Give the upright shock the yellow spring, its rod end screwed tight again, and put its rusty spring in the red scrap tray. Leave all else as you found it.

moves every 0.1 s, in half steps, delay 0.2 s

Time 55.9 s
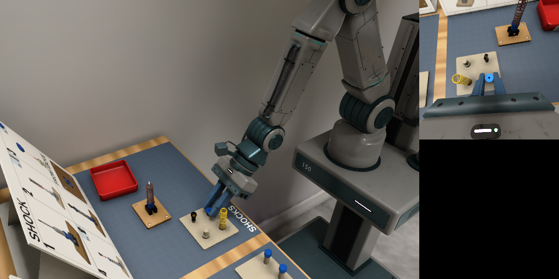C534 R508663407447578467449501586019e573538447

hold
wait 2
R500476500
R497450500
R484426504499502501500
R466418506499504501500
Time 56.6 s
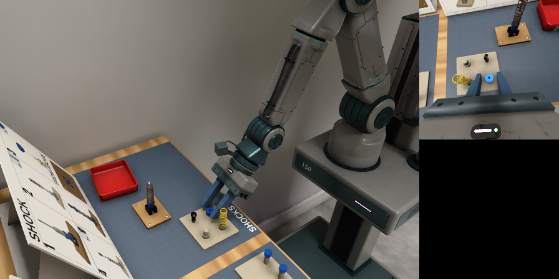C534 R508661407447578467449501586034e574538447

R436432507500506503500
R414456507499510504500
R401474509499512504500
R400486510499512504500
R409506503499510504500
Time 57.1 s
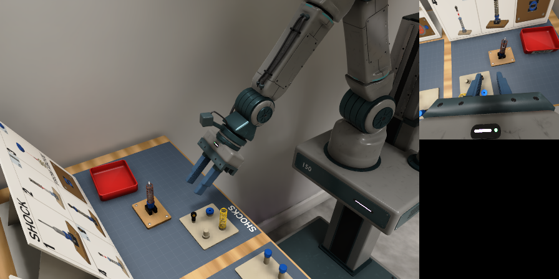C534 R496644408444577469453501588034e580534454

R422526493497506503500
R443534489
R465532490
R486518492
R496506496
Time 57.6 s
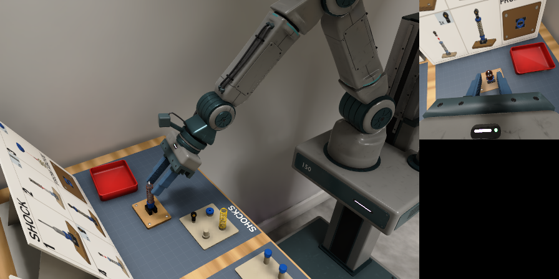C534 R474647408440575472459501591034e566541450

hold
hold
R500500500500502500478
hold
hold
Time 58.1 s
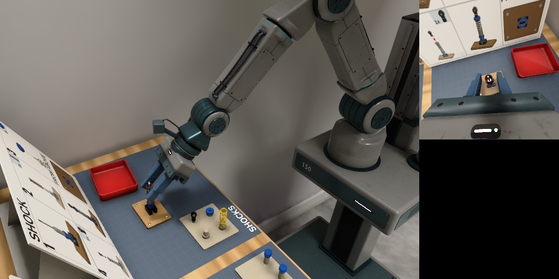C534 R472649406440575472459501591034e563543449

hold
hold
hold
R501480501
R501458501
R501440501
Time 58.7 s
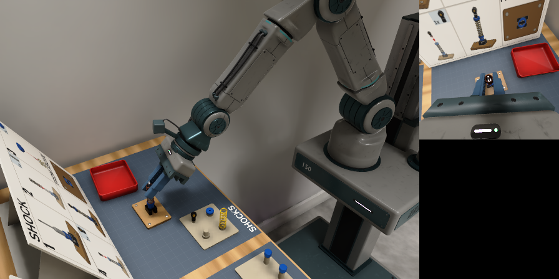C534 R472649406440575472460501592016e564543448

R499432501
R487422510
R477422523500504500500
R453454544500510500500
R434490561500514500500
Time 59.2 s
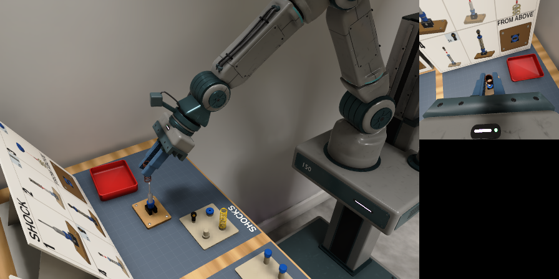C534 R470631408439575473460501592016e571538453

R421512571500516500500
R424516574501516501500
R431532567501516501500
R438552559500516500500
R455574542500510500500
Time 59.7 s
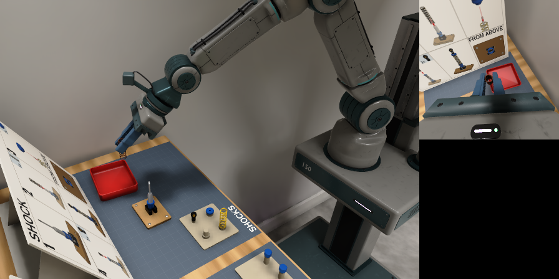C534 R452630425436575481473501596016e563542457

R472584528
R487574513
R497554503
R501528499
hold
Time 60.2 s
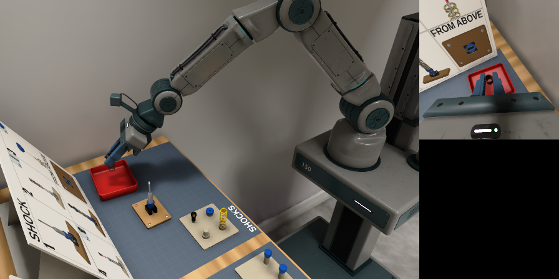C534 R443649433436575485479501598016e550552458

hold
hold
hold
R500514500
R500526500
R500530500
